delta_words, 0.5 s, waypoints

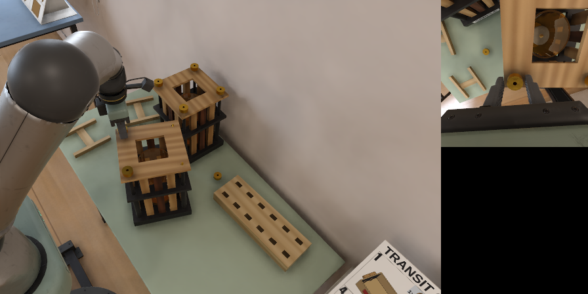R -227 707 616, 0 100 0, 35 0 -94, 37. Base. Camera 985, 5 78 62, 100 -6 0

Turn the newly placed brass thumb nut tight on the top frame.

R down 1 ccw 12 close 19 B500500500
